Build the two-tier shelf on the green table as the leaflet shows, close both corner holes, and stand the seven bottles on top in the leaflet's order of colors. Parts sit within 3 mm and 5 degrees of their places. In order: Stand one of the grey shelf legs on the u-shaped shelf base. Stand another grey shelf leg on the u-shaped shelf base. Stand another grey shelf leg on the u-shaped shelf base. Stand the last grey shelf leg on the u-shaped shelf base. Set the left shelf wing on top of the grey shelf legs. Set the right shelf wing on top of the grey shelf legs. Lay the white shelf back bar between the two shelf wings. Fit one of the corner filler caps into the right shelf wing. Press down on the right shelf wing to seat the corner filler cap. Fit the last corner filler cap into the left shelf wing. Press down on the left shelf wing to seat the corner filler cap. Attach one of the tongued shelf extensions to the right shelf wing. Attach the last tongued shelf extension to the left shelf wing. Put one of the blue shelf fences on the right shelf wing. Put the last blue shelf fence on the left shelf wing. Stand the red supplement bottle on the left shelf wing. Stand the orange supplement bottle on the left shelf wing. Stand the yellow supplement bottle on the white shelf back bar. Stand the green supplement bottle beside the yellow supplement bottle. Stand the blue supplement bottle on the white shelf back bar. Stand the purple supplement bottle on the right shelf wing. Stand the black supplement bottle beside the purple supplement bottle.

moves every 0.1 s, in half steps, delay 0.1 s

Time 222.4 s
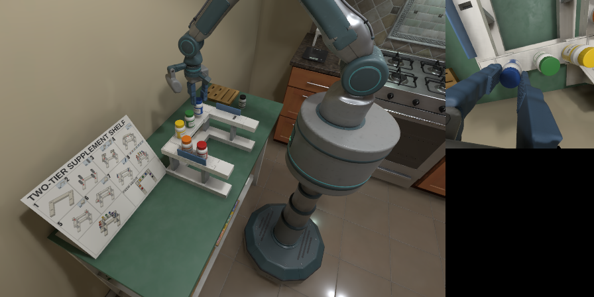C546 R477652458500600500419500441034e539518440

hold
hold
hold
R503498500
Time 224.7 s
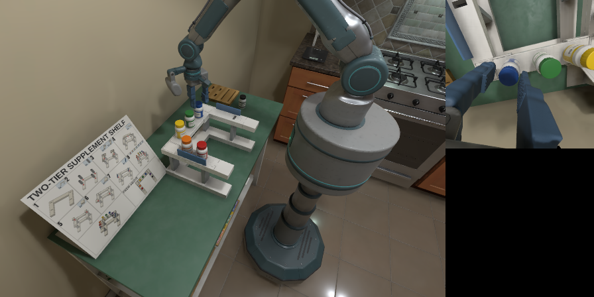C546 R476652458500600500419500442045e540517440

R503462534500528500500
R502484542500536500500
R497494542500538500500
R496498538500538500500
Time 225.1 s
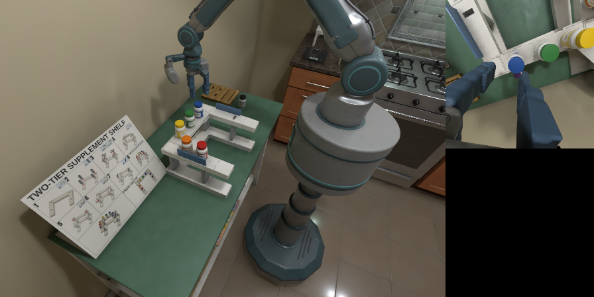C546 R476645465500600500408500460045e542516443

R493502536500538500500
R490508532500540500500
R484514531500540500500
R481524527502538500500
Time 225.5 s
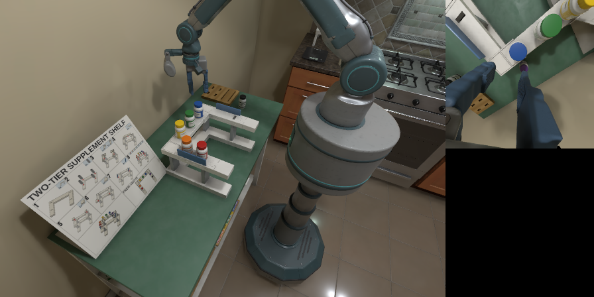C546 R474646472501600500401501487045e540520447

R478534526502538500500
R474540522500538500500
R469544520500538502500
R468548518500536502500
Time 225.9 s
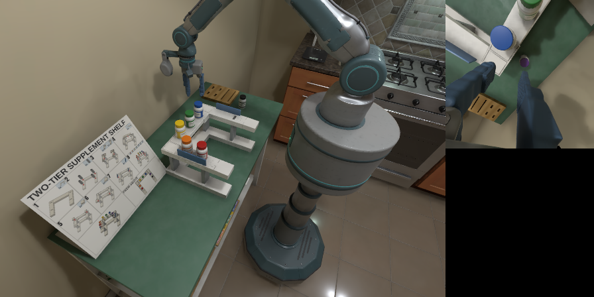C546 R468654477501600499401502515045e534529451

R468550514500536502500
R471552510501530502500
R479554507503520501500
R488562503503510501500
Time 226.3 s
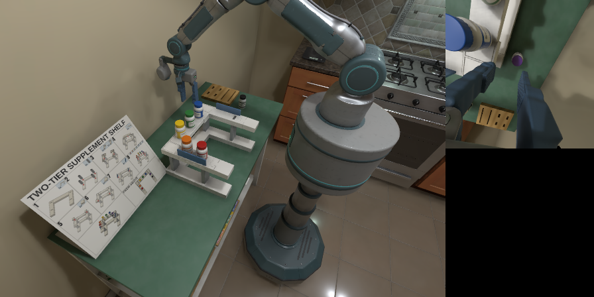C546 R461665480501600499407501537045e528540453

R496578502501504502500
R502584499
R504574500
R502548499
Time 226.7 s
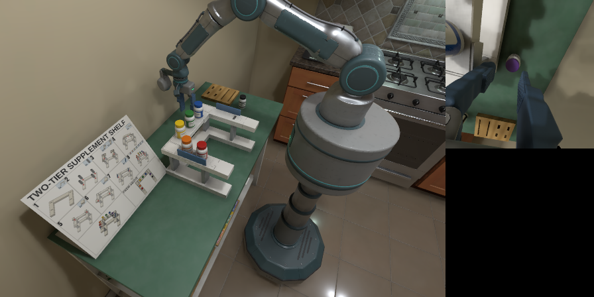C546 R460681480501600500408501540045e524552455

R502520499
hold
hold
hold
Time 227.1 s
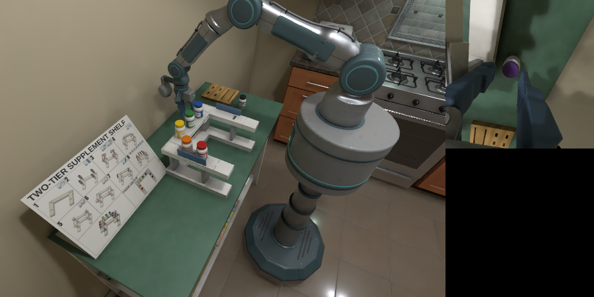C546 R460686480501600500408501540045e523554455

hold
R502514499
R504532498
R504540498
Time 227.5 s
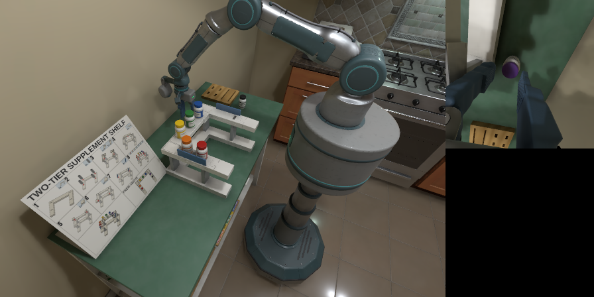C546 R460689480501600500408501540045e523557455

R504534498
R505526498
R505516498
R504506498
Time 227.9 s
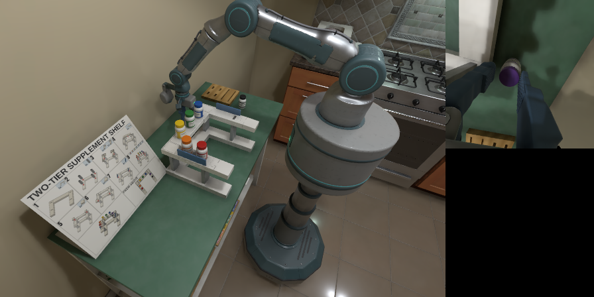C546 R461695480501600500408501540045e521561456

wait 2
R504498498500500500460
R504498500500500500460
R504498500500500500460
hold
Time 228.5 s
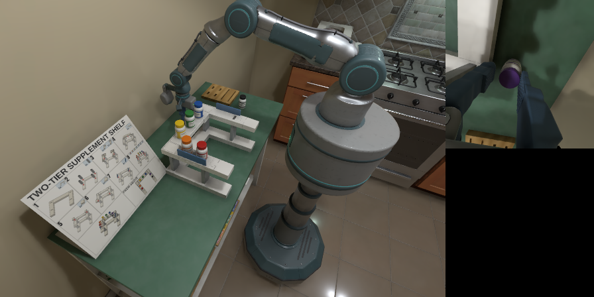C546 R461696480501600500408501540037e521561456

R504496498500500500490
R504496498500500500490
R502496499500500500490
hold
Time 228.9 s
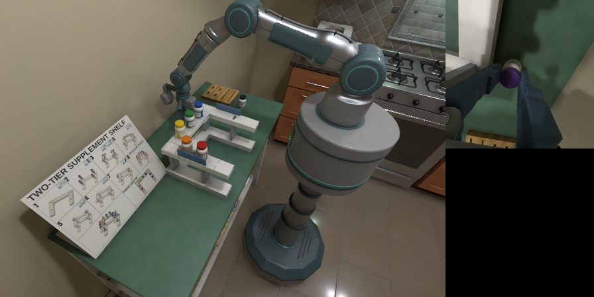C546 R461696480501600500408501540034e521561456

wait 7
R502496499
hold
hold
R504470498
R504442498
R502410499
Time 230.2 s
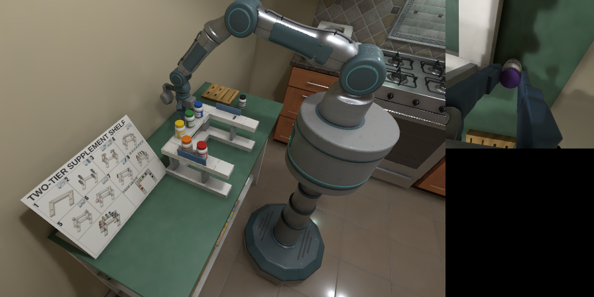C546 R461692480500600500408500540034e523557455

R504398500
R503388501
R504388500
R507386501
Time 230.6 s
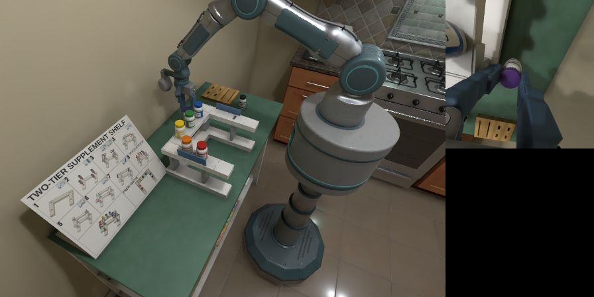C546 R461672480500600500408500540034e528541453

R518390501499498498500
R538398501499494498500
R561412499499490498500
R583430495500486500500
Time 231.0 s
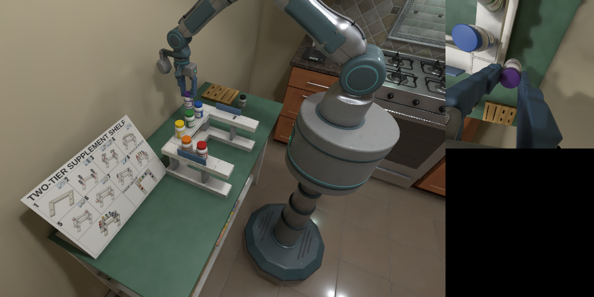C546 R466651480501600500407500537034e537525451

R599450488500482500500
R604464476499480498500
R601476467499480498500
R590492459499482498500
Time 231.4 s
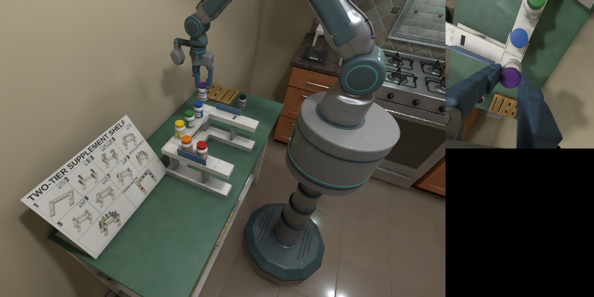C546 R485641476500600500403500525034e551510447

R576510458500484498500
R549530471499490496500
R524544485500494498500
R507550495
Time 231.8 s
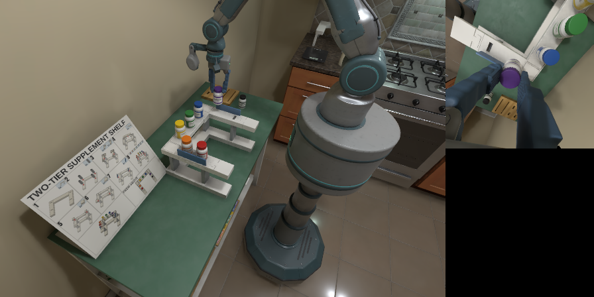C546 R499645470501600500401501516034e553507446

R504544497500500500500
R504524499
R504508499
hold
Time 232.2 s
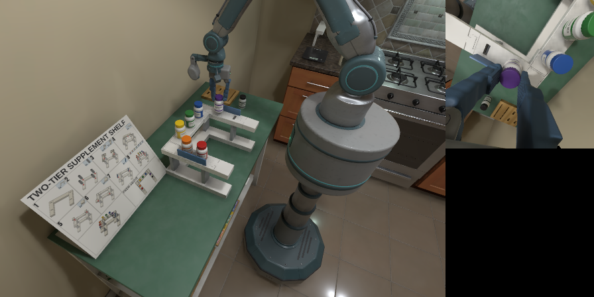C546 R499652469501600500401501516034e550510447

hold
R502504498
R500514498
R500518498
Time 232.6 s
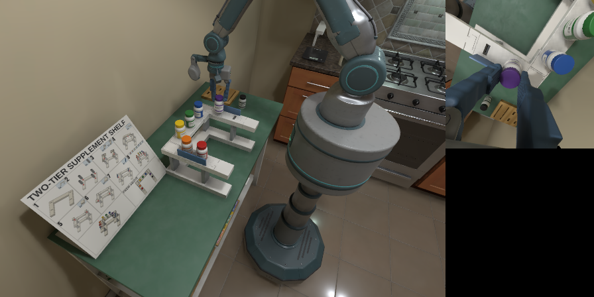C546 R499653469501600500401501516034e549511448

R502516498
hold
hold
hold
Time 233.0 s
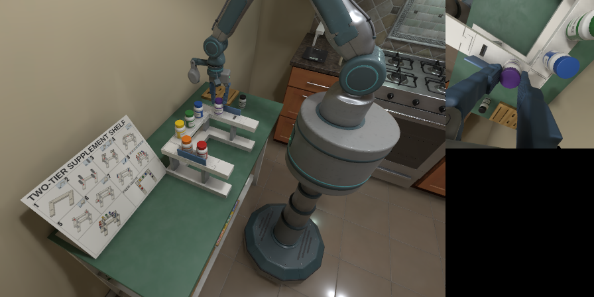C546 R499656469501600500401501516034e548513448

hold
hold
hold
R502500500500500500511
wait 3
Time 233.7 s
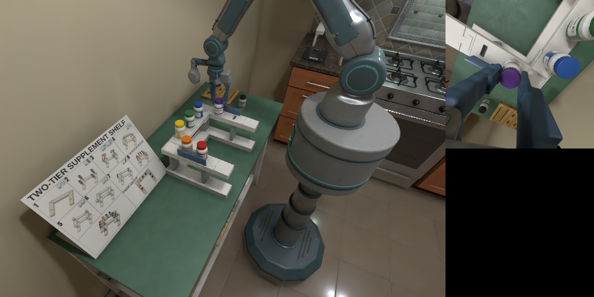C546 R499656469501600500401501516044e547513448

hold
hold
R502490500
R498478500
R499458504
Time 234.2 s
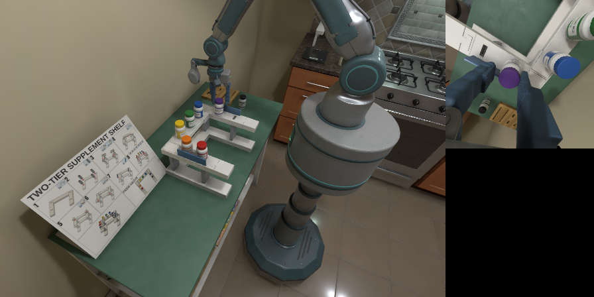C546 R499656469501600500401501516045e548512448

R504436510500496500500
R520436533500488500500
R539460567500476500500
R552496592500470500500
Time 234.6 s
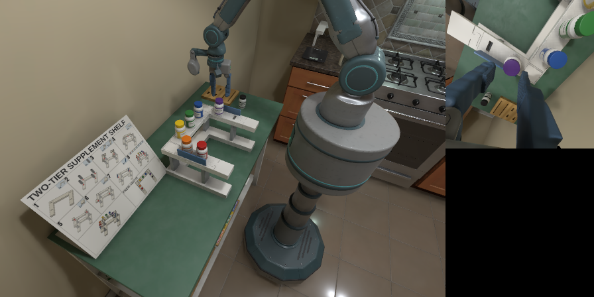C546 R500644474501600500400501510045e556506449

R554524600500468500500
R552544597500468498500
R551554592500468498500
R550558587502468500500
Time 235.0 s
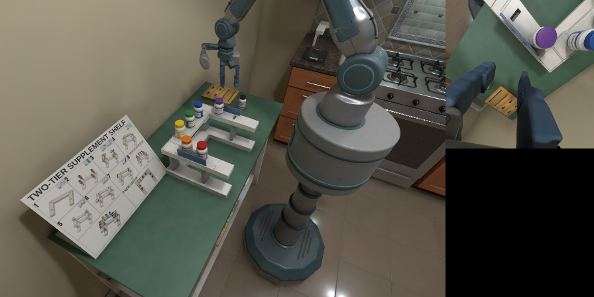C546 R511650494501600499401501487045e557511462

R551558587502470500500
R551558587502470500500
R549558588502470501500
R547560587502470501500
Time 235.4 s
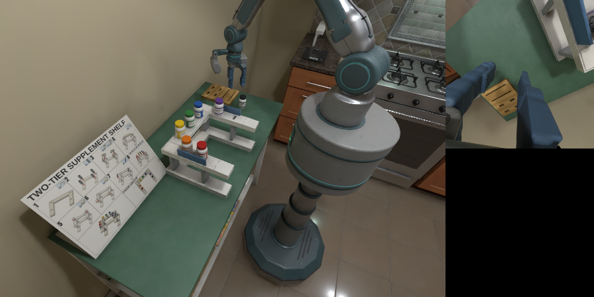C546 R521663512501600499406500465045e559521476

R548560586503470499500
R545560580503472499500
R541562569503476499500
R529560550503482499500
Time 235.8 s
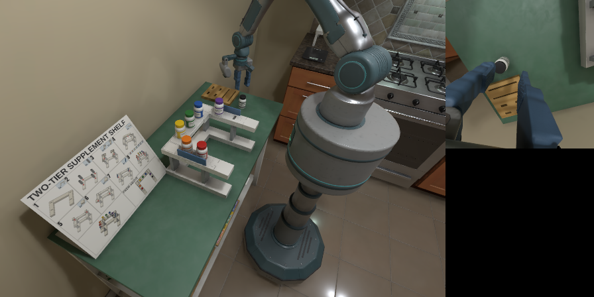C546 R530675529501600499416500447045e561533490

R516554527503490499500
R506536509
R503516500
R501500498502500501500
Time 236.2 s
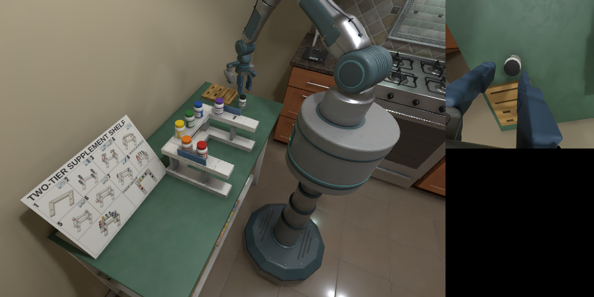C546 R533685535501600500419501441045e561540494

hold
hold
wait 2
R501498496
R499498494
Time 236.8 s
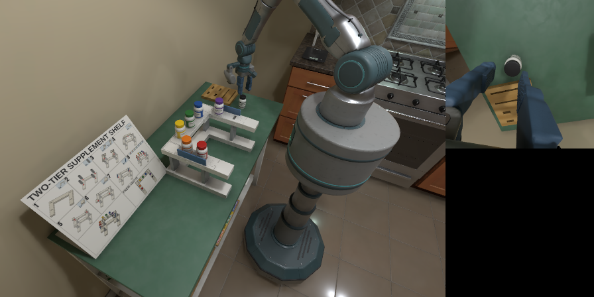C546 R533686535501600500419501441045e561540494

hold
hold
hold
R502514494
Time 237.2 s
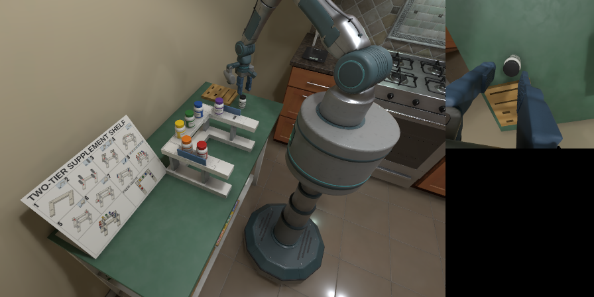C546 R532686535501600500419501441045e561540494

R503530492
R503540492
R502534497
R504526498
